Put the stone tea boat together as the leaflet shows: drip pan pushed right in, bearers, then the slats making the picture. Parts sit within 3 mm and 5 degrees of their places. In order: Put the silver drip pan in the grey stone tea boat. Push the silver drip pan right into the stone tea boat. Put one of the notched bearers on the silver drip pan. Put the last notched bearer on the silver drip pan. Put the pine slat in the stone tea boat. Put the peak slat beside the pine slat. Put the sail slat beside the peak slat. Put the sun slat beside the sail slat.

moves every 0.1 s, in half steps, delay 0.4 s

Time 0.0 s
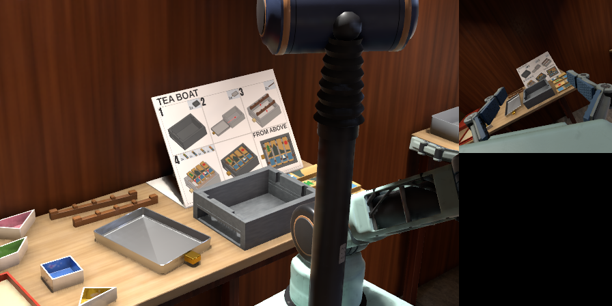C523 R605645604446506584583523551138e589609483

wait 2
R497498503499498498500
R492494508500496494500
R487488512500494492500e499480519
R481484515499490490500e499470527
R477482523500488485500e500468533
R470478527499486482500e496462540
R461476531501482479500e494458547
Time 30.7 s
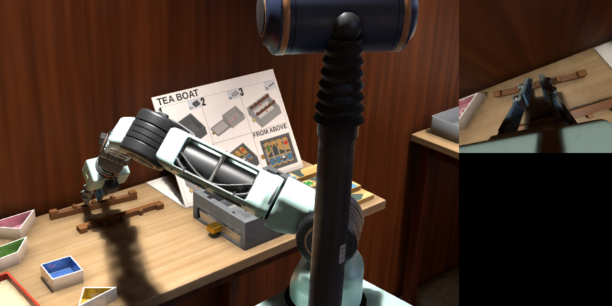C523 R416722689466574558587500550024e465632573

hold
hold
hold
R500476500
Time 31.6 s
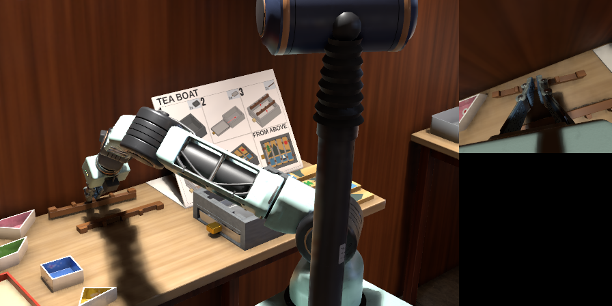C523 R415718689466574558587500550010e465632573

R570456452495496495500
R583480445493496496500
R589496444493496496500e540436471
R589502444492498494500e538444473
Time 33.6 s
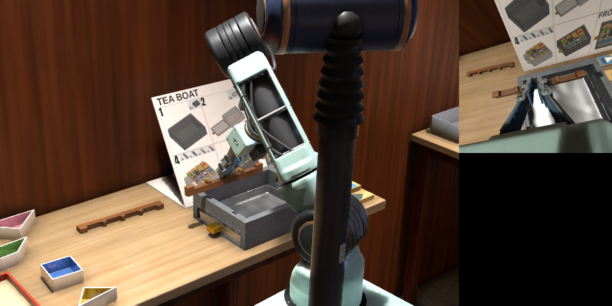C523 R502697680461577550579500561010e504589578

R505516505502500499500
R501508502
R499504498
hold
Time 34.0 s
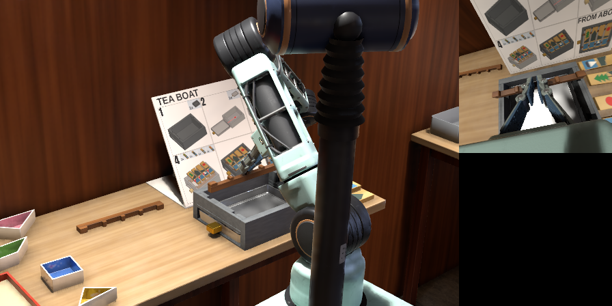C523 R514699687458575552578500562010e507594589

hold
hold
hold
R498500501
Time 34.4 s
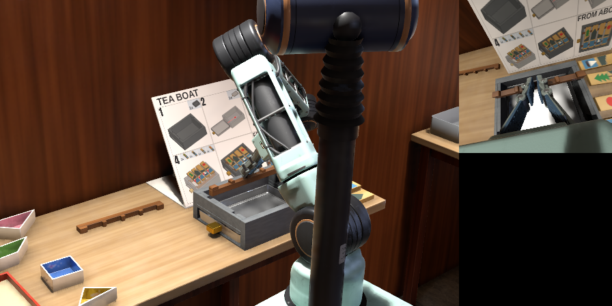C523 R514701687458574552578500563010e507595591

R494500500498502501500
R494502500
R496504499498502501500
R500506500
R500508500
R500510500
R500512500
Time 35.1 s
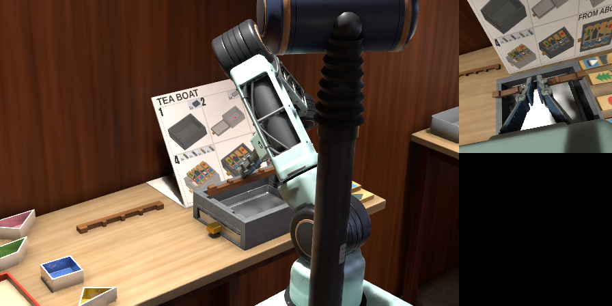C523 R513701687459575552579500562010e507595591

R502512499
R500512500
R500512500
R499512498
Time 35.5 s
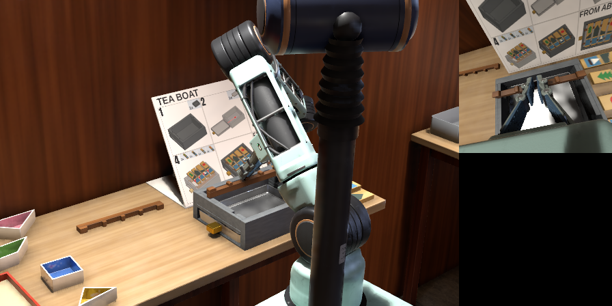C523 R513703687459575552579501562010e506596592

R498512499
R498512499
R498512499
R498500501
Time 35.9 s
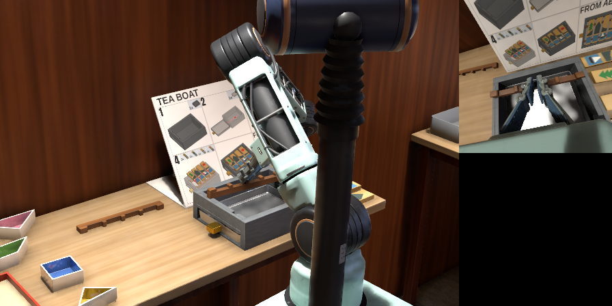C523 R513706687459575552579501561010e506598593

hold
hold
R499500498
hold
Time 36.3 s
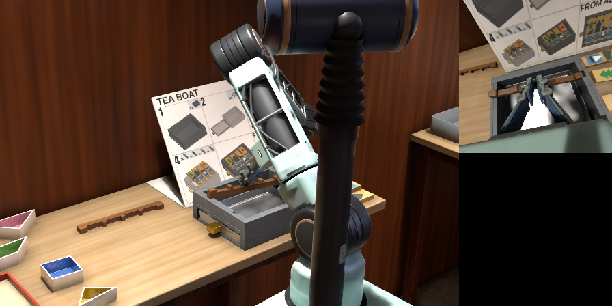C523 R513707687459574552579501561010e506598594

hold
R498486499499498498500
R497472497
R499468498
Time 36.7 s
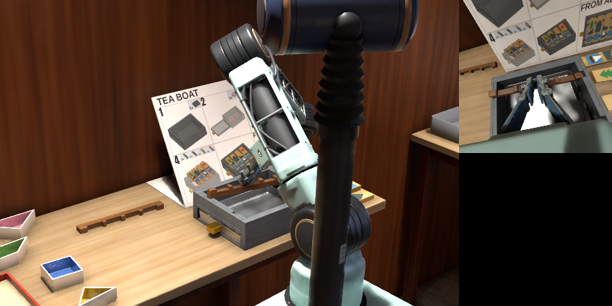C523 R513707688459575552579501561010e506598594

R500474500
R501482502
R501488502
R500496500
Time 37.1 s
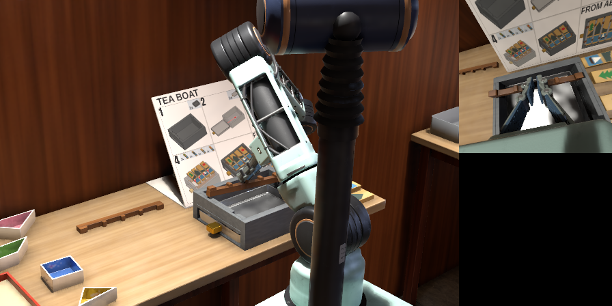C523 R513704687459575551579501562010e507596592

hold
hold
hold
hold
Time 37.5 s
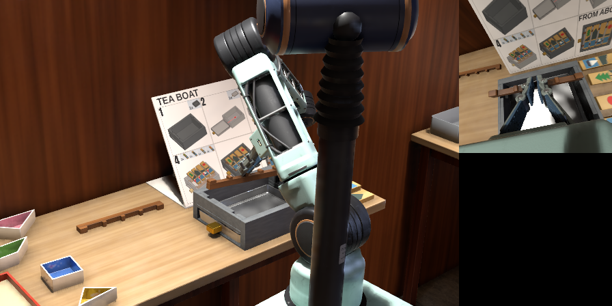C523 R513700687459575551579501562010e508594590

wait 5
R498502501504500493500
R498504501507500488500
R498504499507500488500
R499502498506500492500
R502502499503500495500
R500500500501500498500
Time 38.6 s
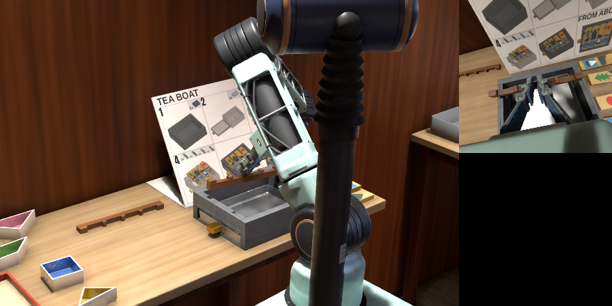C523 R513700687461576552579498562010e507594589

hold
R500500500
hold
hold
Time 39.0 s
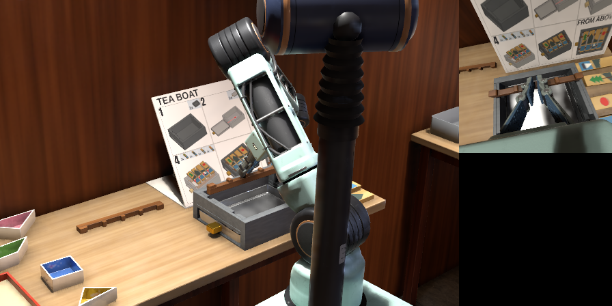C523 R513701687465576555578491562010e505593587

hold
R500502500
R500508500501500498500
R500510500
R500512500
R502512499
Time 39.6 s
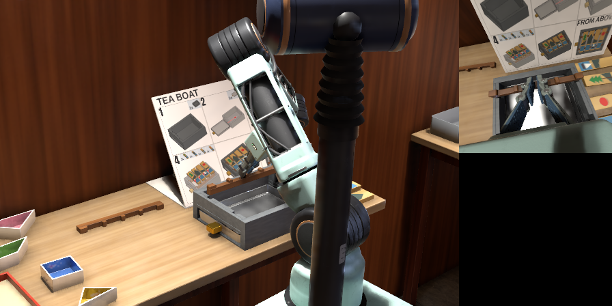C523 R513701687466576556578490562010e505593586

R500512500
R499510498e491510504
R499510498
R500512500
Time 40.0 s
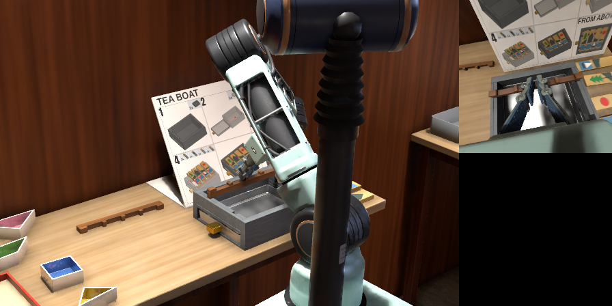C523 R513703687467576556578489562010e504594587

R500512500
R500510500
R500510500
R500510500
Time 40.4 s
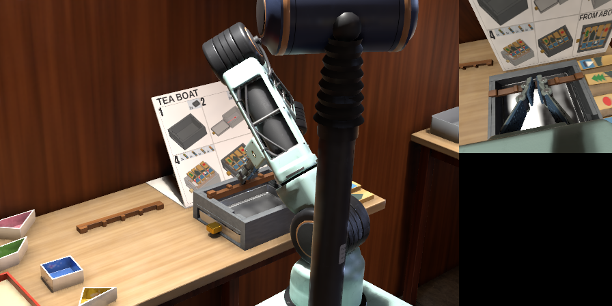C523 R513706687467576556578489561010e503596588

R500512500
R500512500
R500510500
R500508500
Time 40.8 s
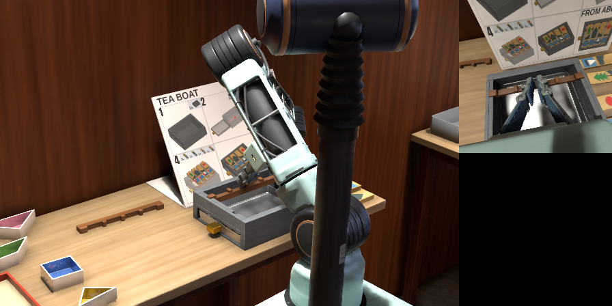C523 R513708687467576556578489561010e502598590

hold
R500500500
hold
hold
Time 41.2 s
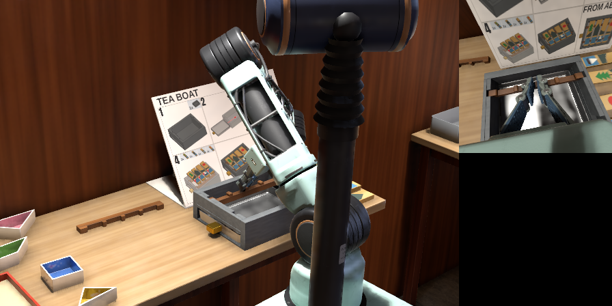C523 R513710687467576556578489561010e501599591

hold
hold
hold
R500500500500500500513
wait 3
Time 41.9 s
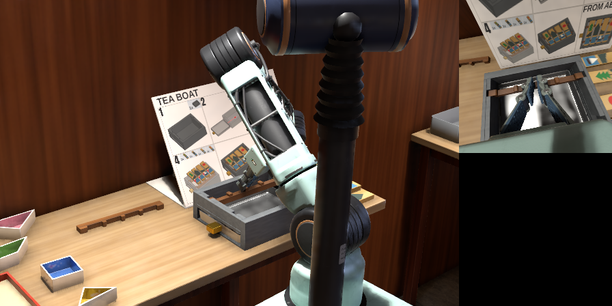C523 R513710687467576556578489561010e501599591

hold
R500492500
R500482500
R500464500
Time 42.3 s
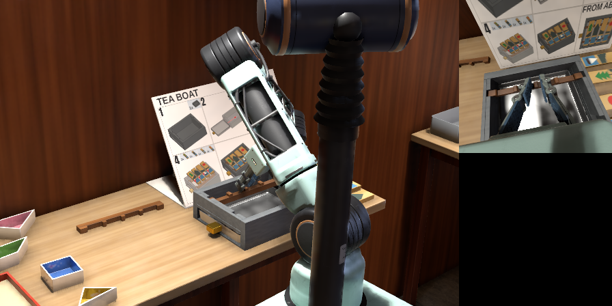C523 R513710687467576556578489561022e502599591

R500448500
R500426500
R500408500e524456450
R502402499e523458446
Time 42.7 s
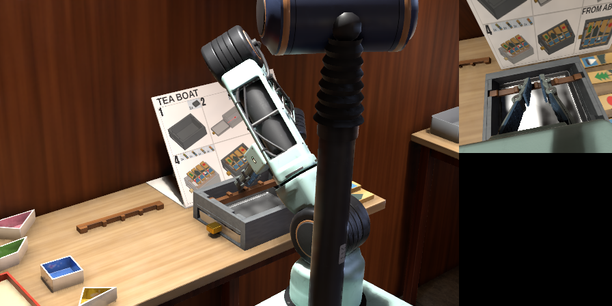C523 R513708687467576556578489561023e502598590

R500408500e523466453
R501428502
R501452502
R500478500
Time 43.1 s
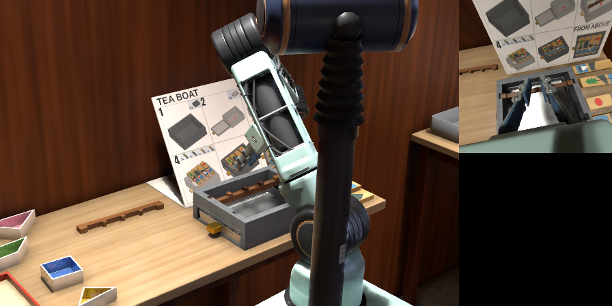C523 R513693687467576556578489561023e507589581

hold
R500500500
hold
hold
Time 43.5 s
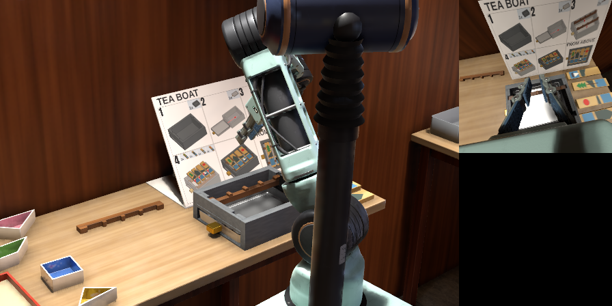C523 R513677687467576556578489562023e511583573

hold
R500504500501498496500
R501508498503492489500
R501510496504486484500
R503512495505482478500
R505514495505478474500
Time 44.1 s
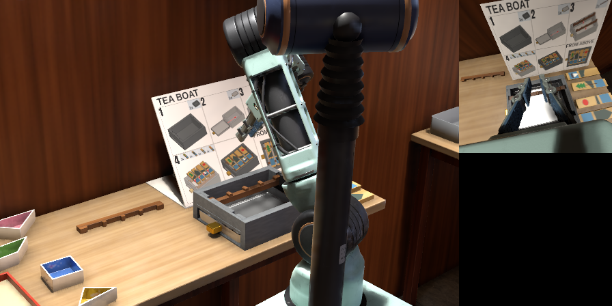C523 R513676687467576556578489562023e511583573

R505516495506472469500
R506520492509468463500
R506520492510462458500
R507518494509458454500
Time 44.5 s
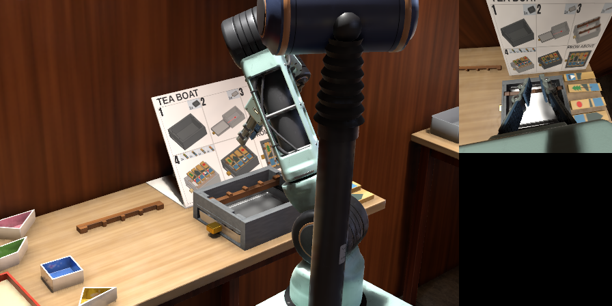C523 R513678686470578555570478568023e510584573

R509518496510454450500
R507516496510448446500
R508514498509442442500
R506512500509438440500
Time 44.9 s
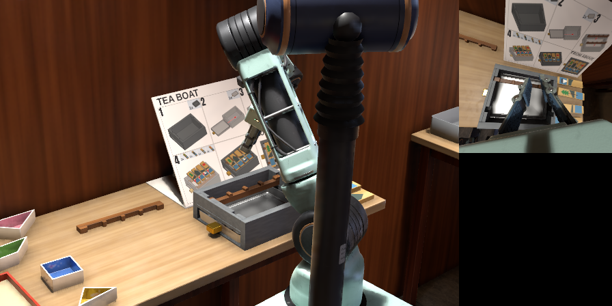C523 R514682684479581554542458580023e508584572

R502508501508436436500
R501502504509432433500e479508489
R496500507508428430500
R492496510508426428500
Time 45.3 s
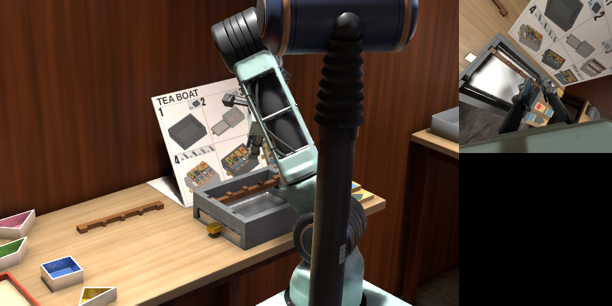C523 R516686684491583554487445582023e506585570

R485490514507424426500e482506488
R477488514509422423500e477508485
R469486514508420421500e480506487
R461482517508420419500e482506486
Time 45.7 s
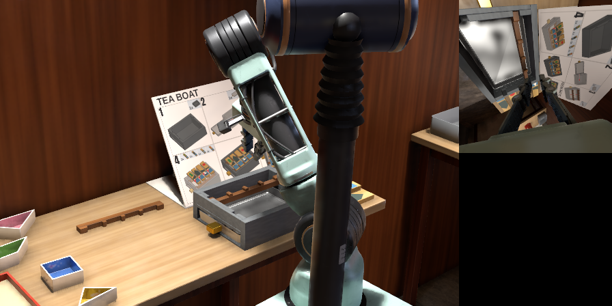C523 R517687685503581559424464554023e503586568

R455480516510422419500e484508486
R446480514510422421500e483508484
R439480510510422421500
R434480507513424418500
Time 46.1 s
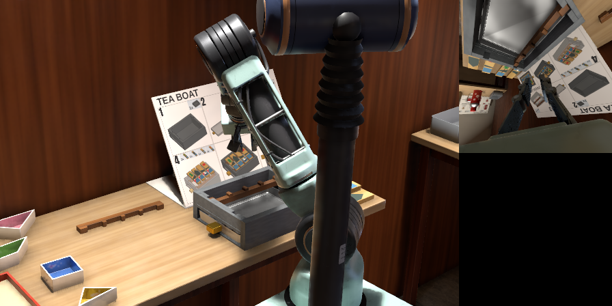C523 R512684688510572568401516497023e499587566

R424482503514424420500e485506483
R419482499515428424500e490502486
R418482495519430425500e490504484
R416488487520432428500e488504485
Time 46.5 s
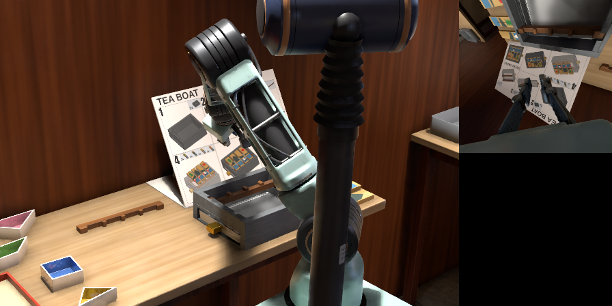C523 R500679691506561579446568451023e496588562

R415490483521436430500e490504486
R416492479522440436500e490504486
R419496476523442440500e490504486
R422498471523446444500e493504487
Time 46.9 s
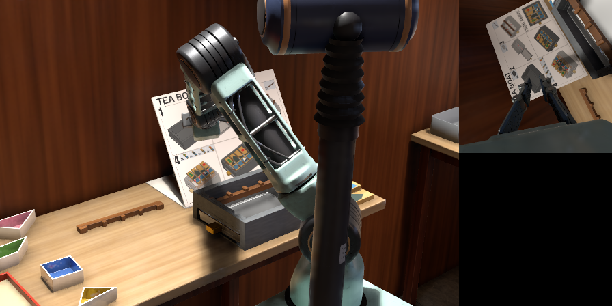C523 R483676691493551586524584452023e492590559

R428500469522450451500e495504489
R434500468521454455500e495502489
R440502468522458459500e496502491
R446504469520462466500e496502493
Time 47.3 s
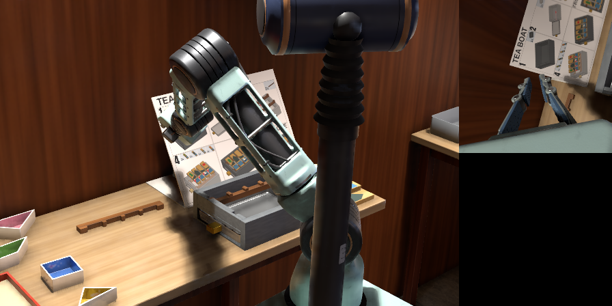C523 R464674686475544586578562490023e490591555

R455506471517468471500e496502493
R462504473516472475500e497502495
R467502478513476480500e499500496
R475502484509482485500e499500496
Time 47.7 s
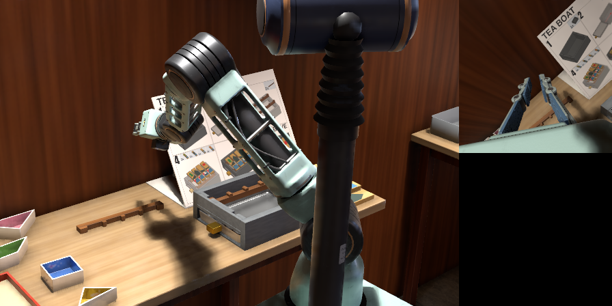C523 R451674680462542582591533525023e488592553

R482502488506488490500e499500498
R490502492505492495500
hold
R500500500500500500500
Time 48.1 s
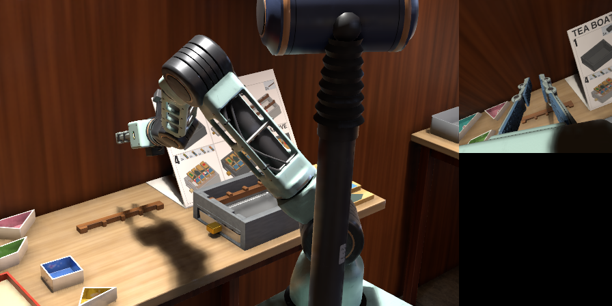C523 R440675673451541577586506551023e487592551

hold
hold
R500520500
R500542500
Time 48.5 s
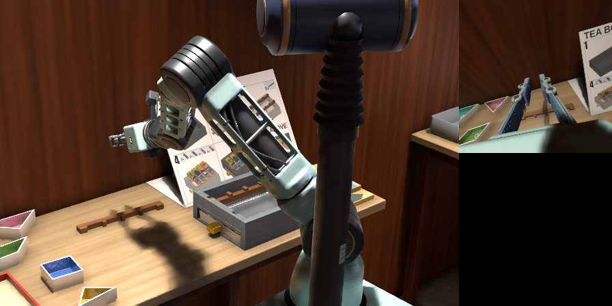C523 R438675671448540575582500557023e487593551

R500556500
R500558500
R500560500
R500562500
R500562500
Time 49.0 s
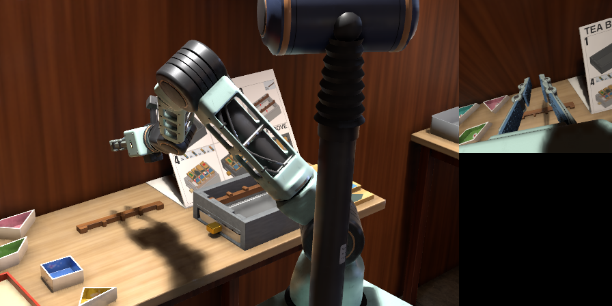C523 R438680671448541575583500556023e484596551

R500560500
R498560499e473544515
R498560499
R500560500
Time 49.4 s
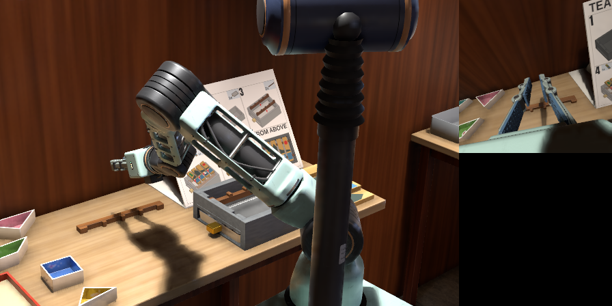C523 R438693671448540575583500556023e475606553

R500558500
R500550500
R500538500
R500522500
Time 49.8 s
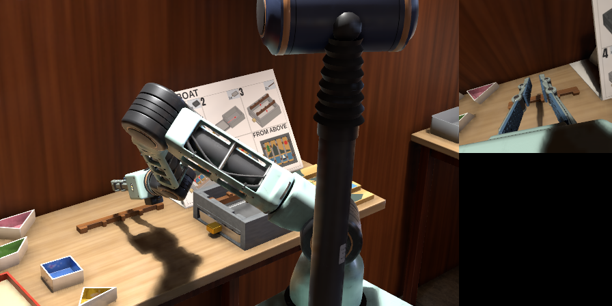C523 R438706671448540576583500556023e468616556

R500510500
R502504499
hold
hold
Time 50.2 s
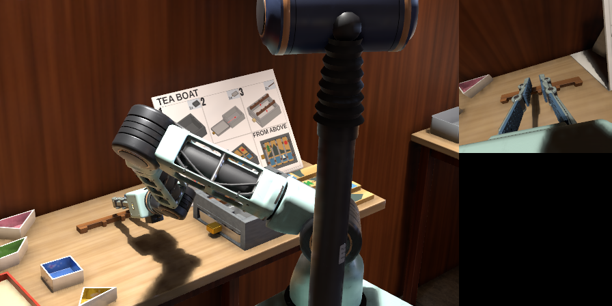C523 R438716671449540576583500556023e464626558

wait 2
R500518500
R502536499
R500538500
R500528500
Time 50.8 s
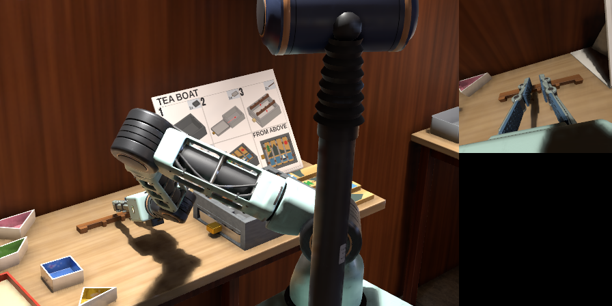C523 R438719671449540576583500556023e463627558

R500516500499500498500
hold
hold
R502500499500500500477
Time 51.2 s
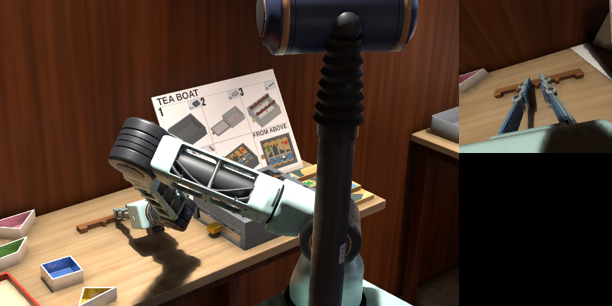C523 R438724671449540576583500556023e461632559

hold
R500500500
hold
hold
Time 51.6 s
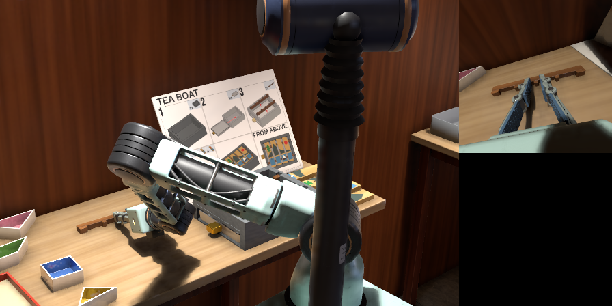C523 R438726671449541576583500556023e461634559

hold
hold
hold
R499478498493500496500
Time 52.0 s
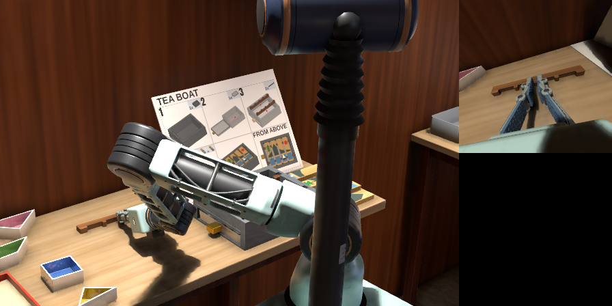C523 R438726671449541576583500556010e461634559

R501454496485498491500
R502434483477498485500
R500426467475500482500e585356500
R499428442472500480500e601358492
R498440422472498480500e607378490
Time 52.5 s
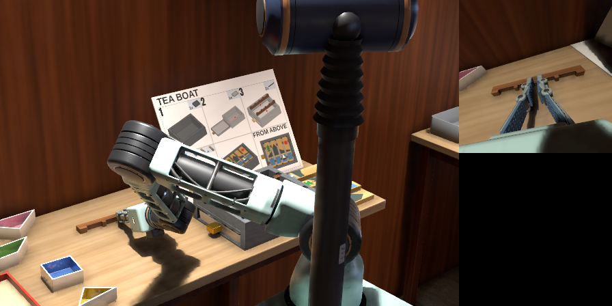C523 R438725671449543575583500556010e462631559

R495450410475498482500
R495458410475498482500
R494468421475498484500
R493470436477498485500e599456553
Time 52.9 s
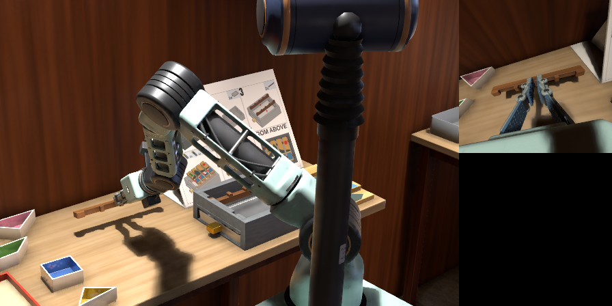C523 R438712666454559567582500557010e478603559

R495472441475498484500e576476546
R494476439472498480500e554488540
R493480442470498481500e530498534
R495482450468498480500e510504528
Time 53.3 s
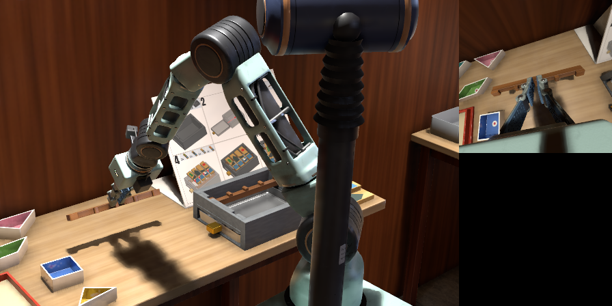C523 R437701646463576553582500558010e502584561

R495484452468498480500
R495486452468498480500
R496486453470500479500
R494484454470500479500
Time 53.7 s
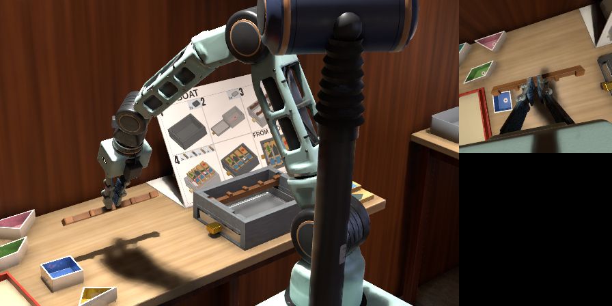C523 R436695633474589538581499559010e513581569

R494484454470498479500
R496484453470498479500
R496486453469500477500
R496492455469500477500
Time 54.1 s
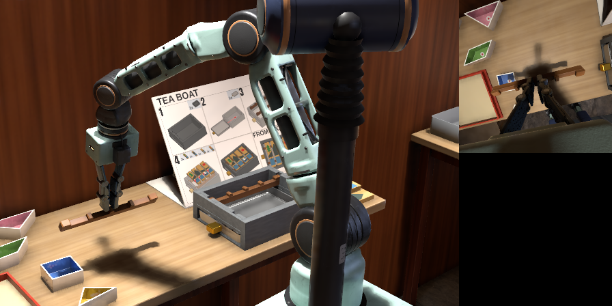C523 R436690622490599514580500560010e511583574

R498506461472498479500
R499530471472498480500
R499548480475500484500
R499550490484500488500
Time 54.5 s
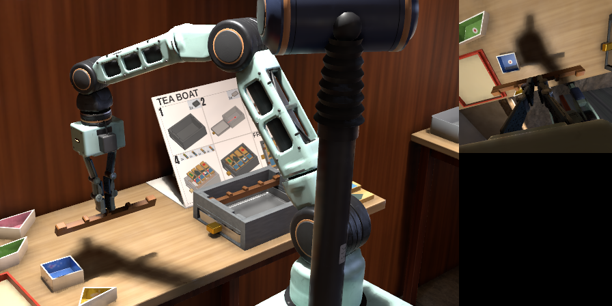C523 R435686612507599491580500561010e504590580

R501536496492500494500
R502516499
R501504502500500500500
hold
